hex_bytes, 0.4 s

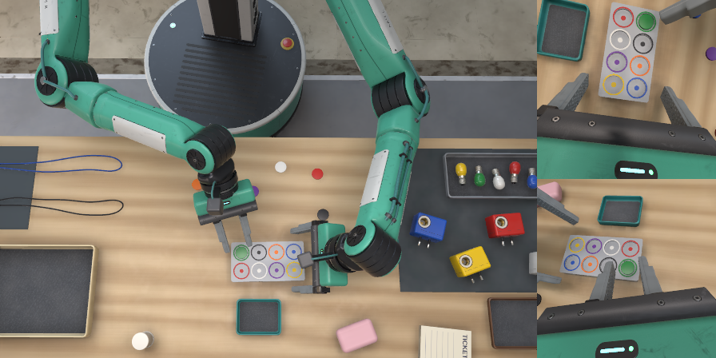R -59 955 118, 20 67 -71, -96 0 -27, 34. L 62 974 86, -54 84 -1, -1 0 100, 104. Camera 1019, 0 97 25, 100 0 0

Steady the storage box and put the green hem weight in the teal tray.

79F7E492C800800800B0D7B77FE91780C8047DA5AC
